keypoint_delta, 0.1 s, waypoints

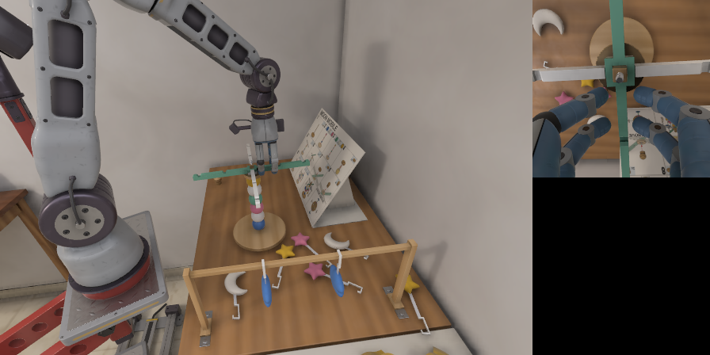R -27 381 666, -1 100 -1, -10 1 99, 25, tips 18 -20 147, 18 21 146, -18 20 146, -18 -20 147. Base. Camera 1382, -4 53 85, 100 8 0

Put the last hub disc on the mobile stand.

R500492501500500504501500495t500500500i500499500m500501500r500500500 B500500500
